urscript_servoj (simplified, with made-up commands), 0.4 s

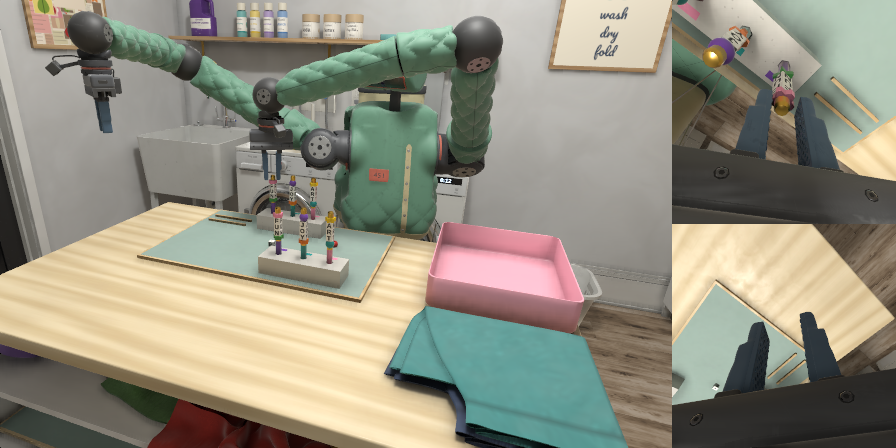R joints 19 121 -11 98 120 -95 52, 519 -738 1150, 0 0 -100, -77 -64 0, 28. L joints 129 -8 -96 102 -53 72 115, 417 -355 1021, 0 0 -100, 22 -98 0, 21. Torso joints 479. Camera 1542 -135 1322, -93 -3 -36, -5 100 3
right: servoj([0.3330, 2.1121, -0.1890, 1.7114, 2.0979, -1.6651, 0.9047])
right: rq_move(190)
left: servoj([2.2584, -0.1393, -1.6773, 1.7847, -0.9244, 1.2649, 2.0026])
left: rq_move(206)
set_torso([0.479])

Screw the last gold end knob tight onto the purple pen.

right: servoj([0.3296, 2.1116, -0.1874, 1.7112, 2.0974, -1.6639, 0.9055])
left: servoj([2.3435, -0.1472, -1.7395, 1.7888, -0.8405, 1.1880, 2.3770])
